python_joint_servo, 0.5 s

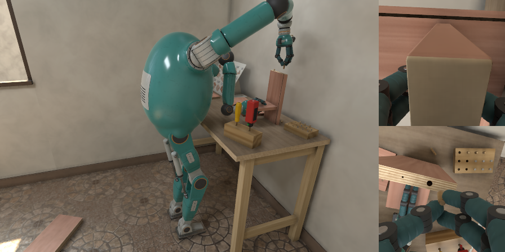R joints 128 49 -110 80 120 -82 124, 525 -154 1122, 8 -11 -99, 21 -97 12, 0, tips 0 -7 144, 12 9 147, -12 1 143. L joints 102 -18 -141 82 -154 100 -21, 470 -100 862, 100 -10 0, 0 1 -100, 11, tips 0 14 144, 12 -14 146, -12 -14 145. Torso joints 485. Base. Camera -434 -1180 1325, 34 85 -41, 93 -37 1
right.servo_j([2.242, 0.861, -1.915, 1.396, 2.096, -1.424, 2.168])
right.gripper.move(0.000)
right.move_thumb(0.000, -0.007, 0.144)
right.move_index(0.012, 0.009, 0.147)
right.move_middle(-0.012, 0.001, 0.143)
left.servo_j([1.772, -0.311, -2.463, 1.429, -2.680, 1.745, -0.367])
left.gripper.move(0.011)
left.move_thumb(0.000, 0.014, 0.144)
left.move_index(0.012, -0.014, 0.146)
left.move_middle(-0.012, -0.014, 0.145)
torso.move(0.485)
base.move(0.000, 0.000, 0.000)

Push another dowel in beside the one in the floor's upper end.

right.servo_j([2.234, 0.827, -1.907, 1.375, 2.101, -1.425, 2.190])
right.move_thumb(0.000, 0.003, 0.140)
right.move_index(0.012, -0.006, 0.140)
right.move_middle(-0.012, -0.003, 0.141)
left.gripper.move(0.000)
left.move_thumb(0.000, -0.026, 0.117)
left.move_index(0.012, 0.022, 0.124)
left.move_middle(-0.012, 0.023, 0.120)
